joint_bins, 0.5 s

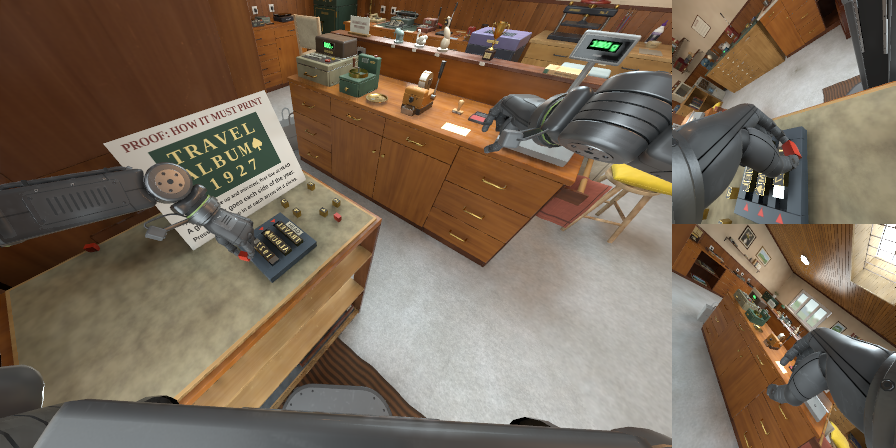R joints 119 72 -103 125 50 -61 65, 545 -267 316, 47 0 -88, 88 0 47, 19, tips 12 18 104, 13 61 105, 6 37 63, -9 34 55, -18 33 50. L joints 105 70 -117 113 124 -59 -71, 400 228 98, -1 2 -100, 16 99 1, 9, tips 13 -25 104, 13 -53 105, 5 -38 53, -8 -35 48, -18 -35 43. Torso joints 729. Base. Camera 130 4 535, 65 3 -76, 5 -100 0

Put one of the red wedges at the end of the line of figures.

128 128 128 128 128 128 128 60 128 128 128 128 128 128 128 128 128 128 128 128 128 128 128 132 129 123 124 102 162 199 0 128 128 128 128 128 128 128 128 128 128 128 128 128 128 128 128 128 128 128
